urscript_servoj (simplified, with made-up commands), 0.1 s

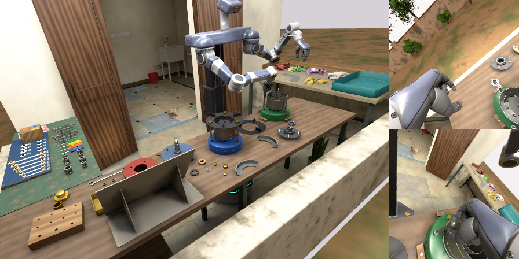R joints -12 63 -84 76 95 -65 -57, 246 200 186, -5 2 -100, -72 70 5, 8, tips 15 30 124, 15 64 125, 6 43 70, -10 39 63, -21 39 57. L joints 90 70 -45 111 81 -101 3, 369 411 422, 0 0 -100, -100 9 0, 16, tips 15 -25 124, 15 -68 126, 6 -44 75, -10 -40 66, -22 -39 60. Torso joints 701. Base. Camera 1327 -1064 782, -77 44 -47, 54 84 -9
right: servoj([-0.2046, 1.0977, -1.4593, 1.3255, 1.6659, -1.1408, -0.9926])
right: rq_move(233)
right: set_thumb([0.015, 0.030, 0.124])
right: set_index([0.015, 0.064, 0.125])
right: set_middle([0.006, 0.043, 0.070])
right: set_ring([-0.010, 0.039, 0.063])
right: set_little([-0.021, 0.039, 0.057])
left: servoj([1.5789, 1.2263, -0.7822, 1.9433, 1.4147, -1.7694, 0.0569])
left: rq_move(212)
left: set_thumb([0.015, -0.025, 0.124])
left: set_index([0.015, -0.068, 0.126])
left: set_middle([0.006, -0.044, 0.075])
left: set_ring([-0.010, -0.040, 0.066])
left: set_little([-0.022, -0.039, 0.060])
set_torso([0.701])
set_base([0.000, 0.000, 0.0000])

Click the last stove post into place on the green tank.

right: servoj([-0.2056, 1.1199, -1.4555, 1.3491, 1.6566, -1.1511, -0.9589])
right: rq_move(232)
right: set_thumb([0.016, 0.030, 0.124])
right: set_middle([0.006, 0.043, 0.072])
right: set_ring([-0.010, 0.040, 0.064])
right: set_little([-0.021, 0.039, 0.059])
left: rq_move(213)
left: set_little([-0.021, -0.039, 0.060])
set_base([0.000, 0.000, 0.0001])
